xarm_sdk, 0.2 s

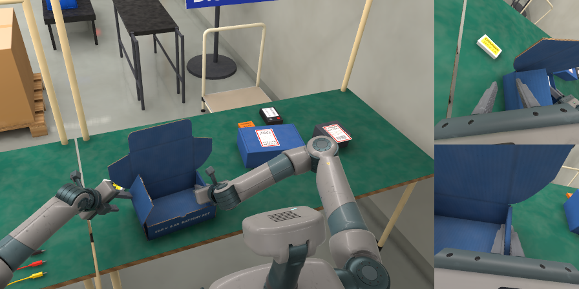R 659 36 34, 79 15 -60, 20 -98 1, 9. L 593 322 94, 51 -46 -72, 17 -77 61, 53. Base. Camera -318 268 1077, 74 -22 -64, -25 -97 4
right.set_servo_cartesian([658.7, 36.2, 33.8, 179.5, -53.2, 11.7])
right.set_gripper_position(63)
left.set_servo_cartesian([593.0, 322.2, 93.5, 139.8, -18.6, 27.6])
left.set_gripper_position(354)
base.move(0.0, 0.0, 0.0)

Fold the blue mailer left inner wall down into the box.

right.set_servo_cartesian([660.4, 36.9, 31.3, 179.8, -55.0, 12.0])
right.set_gripper_position(57)
left.set_servo_cartesian([597.6, 313.8, 94.1, 139.0, -19.3, 28.6])
left.set_gripper_position(355)
